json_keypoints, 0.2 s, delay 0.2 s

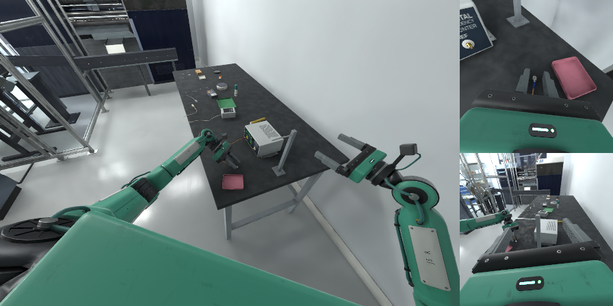R 564 -194 303, 64 77 -7, 77 -63 13, 110. L 619 133 26, -16 -82 -55, -98 19 0, 28. Camera 131 22 656, 65 19 -74, 28 -96 0
{"right": {"points": [487.7, -285.6, 311.6, 514.1, -152.8, 294.9, 614.1, -234.2, 311.2]}, "left": {"points": [637.7, 231.3, 92.7, 595.3, 137.7, 26.3, 642.5, 128.6, 26.3]}}

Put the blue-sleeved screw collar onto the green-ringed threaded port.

{"right": {"points": [487.6, -285.6, 311.5, 514.1, -152.8, 294.8, 614.0, -234.2, 311.2]}, "left": {"points": [638.5, 230.5, 87.9, 596.6, 137.0, 20.9, 643.8, 127.9, 21.2]}}
